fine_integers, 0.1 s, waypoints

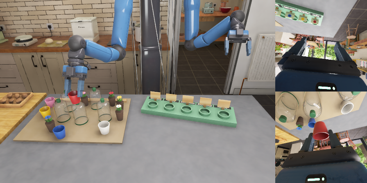R 471 -563 1081, 44 -23 -87, 46 89 0, 49. L 462 283 1161, 64 -37 -67, 50 87 0, 94. Base. Camera 1232 -470 1487, -84 22 -50, 27 96 -4
47115,-56338,108126,6252,25549,-1693,4939,46181,28334,116149,6015,22419,-2627,9400,0,0,0

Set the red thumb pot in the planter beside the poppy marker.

49083,-48874,107597,6703,25458,-1852,4579,46223,28341,116185,6000,22481,-2557,9400,7,44,-1
